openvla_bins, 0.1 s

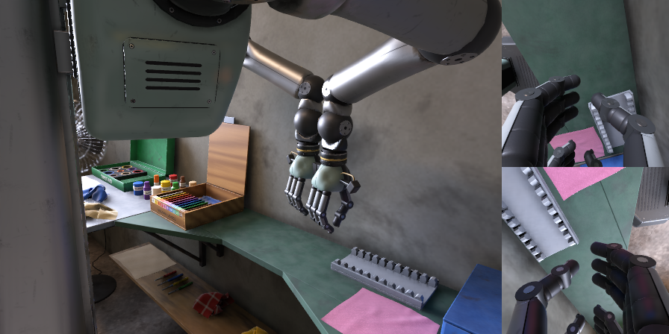R 194 133 779, 2 96 26, -93 12 -34, 15, tips 0 -17 145, 23 15 147, 0 15 146, -23 15 146. L 154 107 885, 2 97 26, 93 -11 34, 14, tips 0 17 145, 23 -15 147, 0 -15 147, -23 -15 147. Base. Camera 454, 2 -97 -24

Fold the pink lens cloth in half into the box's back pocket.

130 130 124 128 126 128 35 128 127 128 128 130 128 128 129 128 128 130 128 129 130 123 128 126 128 34 128 129 128 128 126 128 128 127 128 128 126 128 128 128 128
